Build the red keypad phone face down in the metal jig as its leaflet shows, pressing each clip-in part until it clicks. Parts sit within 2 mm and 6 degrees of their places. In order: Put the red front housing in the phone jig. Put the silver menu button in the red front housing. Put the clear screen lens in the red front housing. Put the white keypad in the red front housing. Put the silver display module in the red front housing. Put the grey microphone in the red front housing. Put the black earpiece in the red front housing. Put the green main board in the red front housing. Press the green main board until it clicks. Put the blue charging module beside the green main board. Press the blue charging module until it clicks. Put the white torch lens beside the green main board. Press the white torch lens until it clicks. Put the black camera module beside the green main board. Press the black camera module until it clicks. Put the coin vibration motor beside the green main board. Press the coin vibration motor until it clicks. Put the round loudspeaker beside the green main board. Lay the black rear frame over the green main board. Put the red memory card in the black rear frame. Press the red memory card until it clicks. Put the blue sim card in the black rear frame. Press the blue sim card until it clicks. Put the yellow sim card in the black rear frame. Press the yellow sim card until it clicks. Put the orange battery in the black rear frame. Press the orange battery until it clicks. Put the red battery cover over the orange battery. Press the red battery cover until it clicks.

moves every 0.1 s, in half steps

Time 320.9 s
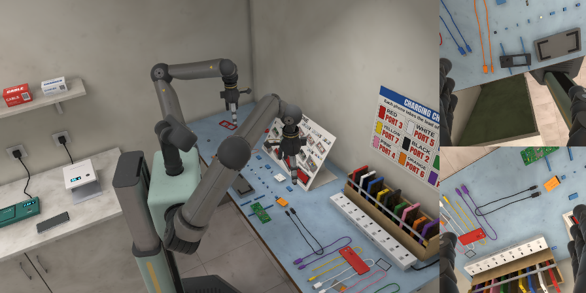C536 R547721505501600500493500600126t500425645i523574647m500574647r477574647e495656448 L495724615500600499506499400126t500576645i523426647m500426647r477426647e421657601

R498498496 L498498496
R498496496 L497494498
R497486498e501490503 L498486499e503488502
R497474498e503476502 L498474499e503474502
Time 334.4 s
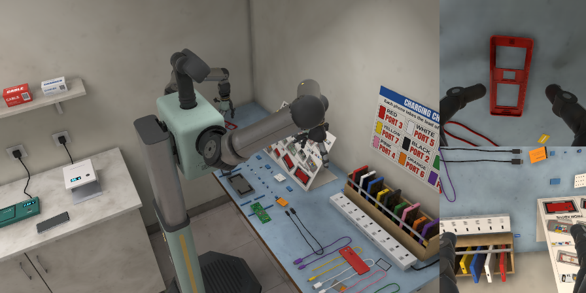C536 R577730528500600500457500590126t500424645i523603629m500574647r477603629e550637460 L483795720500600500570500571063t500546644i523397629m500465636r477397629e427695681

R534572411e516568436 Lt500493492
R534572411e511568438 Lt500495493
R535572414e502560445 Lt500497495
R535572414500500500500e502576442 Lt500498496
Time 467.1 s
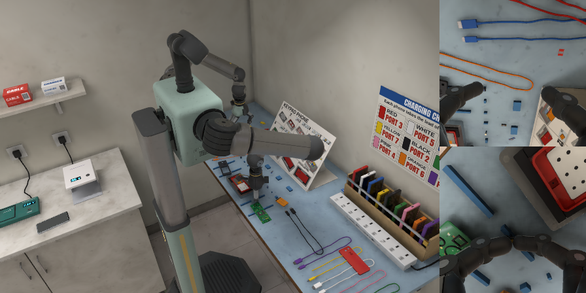C536 R516803551500600500514500599000t500490629i523600632m500508631r477603629e564700505 L505770657500600500590500543064t500541640i523399630m500460641r477397629e444662681

Rt500500499m500499499
Rt500501498i500501499m500496497r500498502
Rt500502497i500498502m500494496r500495505
Rt500503498i500495504r500492506
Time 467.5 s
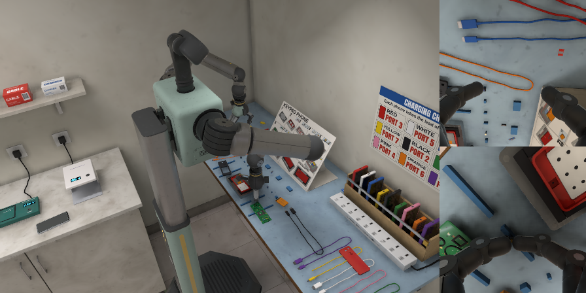C536 R516804551500600500514500599000t500489629i523598633m500507631r477600632e564700505 L505770657500600500590500543064t500541640i523399630m500460641r477397629e444662681

Ri500495504r500493506
Ri500495504r500494505
R499496497i500496503r500493505
R499488497r500496503
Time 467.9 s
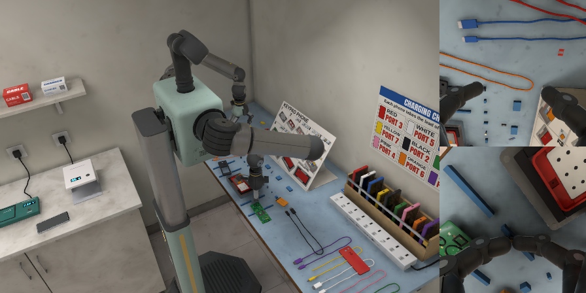C536 R516803551500600500514500599000t500489629i523593637m500507631r477591638e564700505 L505770657500600500590500543064t500541640i523399630m500460641r477397629e444662681

R499480497
R499474497r500498501
R499476497r500499501
hold
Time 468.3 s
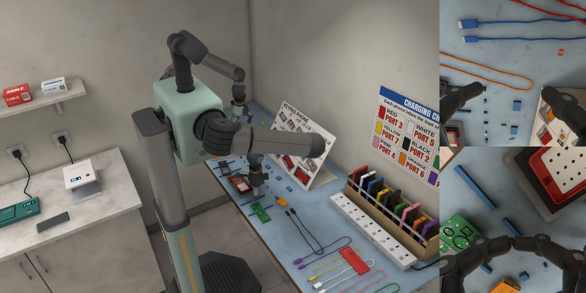C536 R516799551500600500514500599000t500489629i523592638m500507631r477590639e565697505 L505770657500600500590500543064t500541640i523399630m500460641r477397629e444662681

Rt500504498i500499501r500498501
Rr500500499
R499498497
Rr500498501
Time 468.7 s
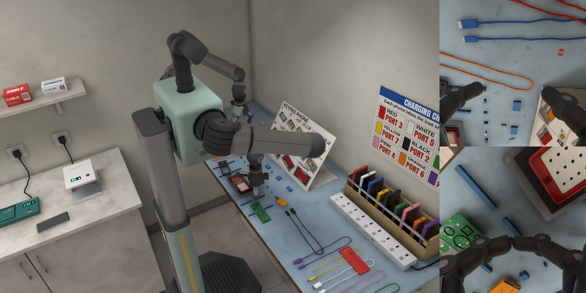C536 R516798551500600500514500599000t500489629i523590639m500507631r477589639e565697505 L505770657500600500590500543064t500541640i523399630m500460641r477397629e444662681

Rr500494503
R497492501500486500500e502488508
R491480504500464500500e507476517
R486476509502444501500e503474524
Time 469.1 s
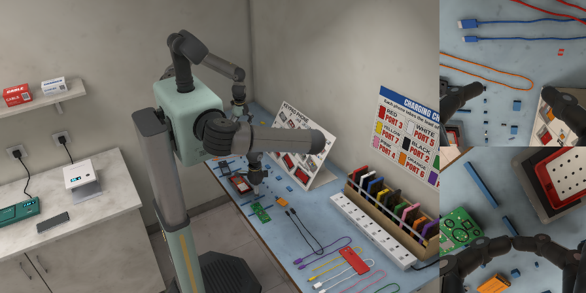C536 R515796552500600500495500600000t500489629i523590639m500507631r477583642e565695507 L505770657500600500590500543064t500541640i523399630m500460641r477397629e444662681

R485482510500432500500
R484488509500428500500
R484492509500428500500
R483496511500426500500
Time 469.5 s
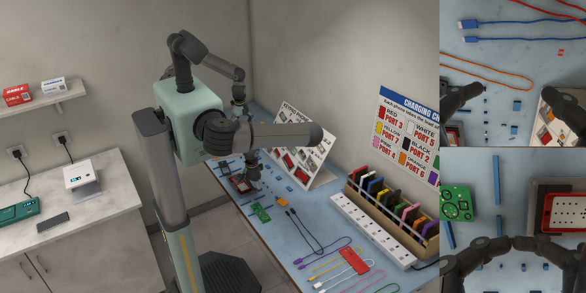C536 R512793555500600500443500582000t500489629i523590639m500507631r477583642e565691514 L505770657500600500590500543064t500541640i523399630m500460641r477397629e444662681

R483498511502426501500e496482529
R483498511502428501500
R485498510500426500500
R483502511500424500500
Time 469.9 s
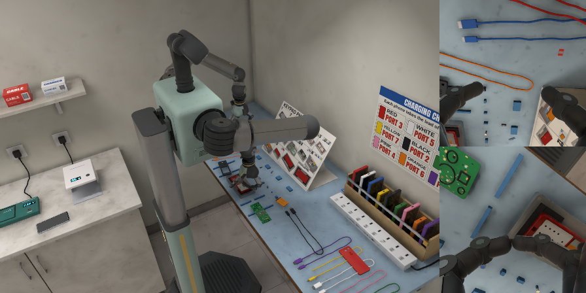C536 R508793558500600500408500539000t500489629i523590639m500507631r477583642e563688521 L505770657500600500590500543064t500541640i523399630m500460641r477397629e444662681

R483504511502426501500
R483504511502426501500e487486532
R485506510500428500500
R485510510500428500500
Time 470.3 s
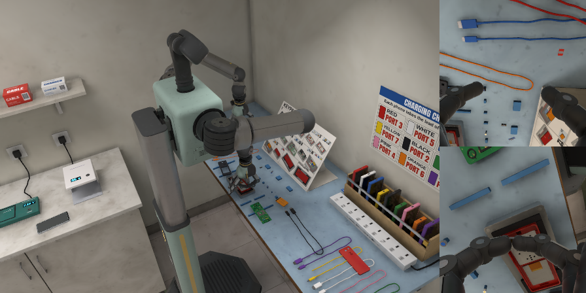C536 R505795561500600499401500483000t500489629i523590639m500507631r477583642e560686528 L505770657500600500590500543064t500541640i523399630m500460641r477397629e444662681

R484516509502436501500
R488516505502454501500
R496508500502478501500
Rt500504497i500501499m500495498r500499501
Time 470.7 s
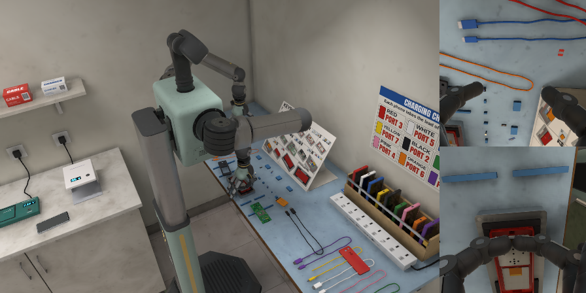C536 R503798562500600500410500457000t500489629i523590639m500507631r477583642e558686531 L504770657500600500590500543064t500541640i523399630m500460641r477397629e444662681

R499498497
hold
hold
hold
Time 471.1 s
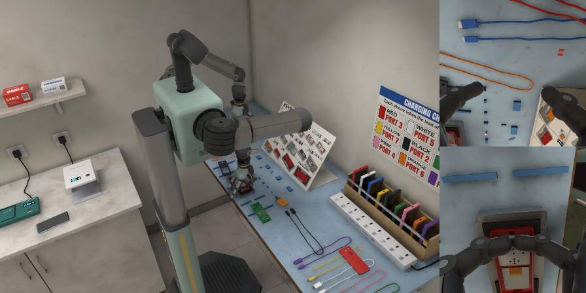C536 R503797562499600500410500457000t500490629i523587641m500507631r477582643e558686531 L505770657500600500590500543064t500541640i523399630m500460641r477397629e444662681

R499504497
R500508496
R500510496
R499508497
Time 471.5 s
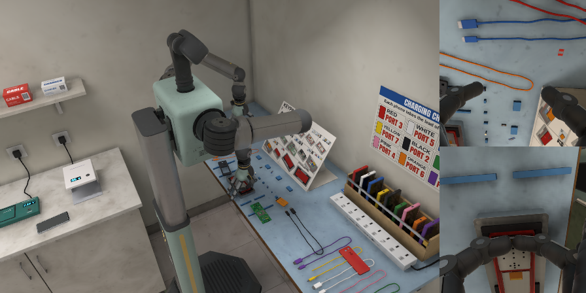C536 R503799562499600500410500457000t500490629i523587641m500507631r477582643e558687531 L505770657500600500590500543064t500541640i523399630m500460641r477397629e444662681

hold
hold
hold
Rt500502499i500502499m500497499
Rt500500501i500501500m500499500
